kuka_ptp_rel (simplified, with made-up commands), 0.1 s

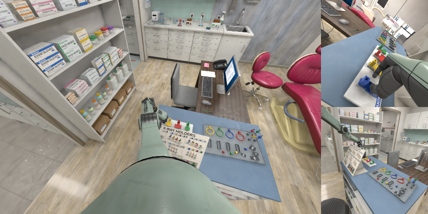R joints -11 50 17 -33 -84 124, 686 4 49, 1 1 -100, -24 -97 -2, 9, tips 14 38 147, 20 79 150, 8 53 90, -13 48 79. Torso joints 818. Base. Camera 100 2 944, 64 2 -77, 3 -100 0

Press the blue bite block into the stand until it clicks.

PTP_REL {A1 0.01, A2 -1.48, A3 3.52, A4 0.06, A5 -1.60, A6 -0.99}
GRIP(21.3)
SET_thumb({thumb_x 1.5, thumb_y -4.0, thumb_z 0.6})
SET_index({index_x -0.5, index_y 2.7, index_z 0.0})
